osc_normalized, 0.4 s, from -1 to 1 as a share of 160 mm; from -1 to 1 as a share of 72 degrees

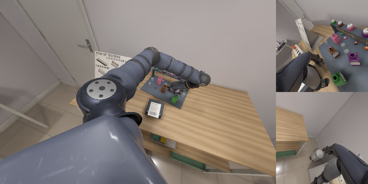R 352 -437 486, 0 0 -100, 100 0 0, 96, tips 15 -12 123, 21 106 124, 4 106 125, -13 107 122, -28 104 102. L 535 340 136, -1 0 -100, 43 -91 0, 43, tips 16 -18 124, 24 -76 125, 6 -76 125, -10 -41 66, -21 -39 60. Base. Head 63 51. Camera 85 68 685, 29 56 -77, 89 -46 0

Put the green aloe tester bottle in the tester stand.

[0.000, 0.000, 0.000, 0.000, 0.000, 0.000, -1.00, 0.000, 0.000, 0.000, 0.000, 0.000, 0.000, 0.000, 0.000, 0.000, 0.000, 0.000, 0.000, 0.000, 0.000, 0.000, 0.119, -0.070, -0.114, 0.005, -0.002, -0.010, 0.10, 0.000, 0.000, 0.000, 0.000, 0.000, 0.000, 0.000, 0.000, 0.000, 0.000, 0.000, 0.000, 0.000, 0.000, 0.000, 0.000, 0.000, 0.000, 0.000, 0.000]
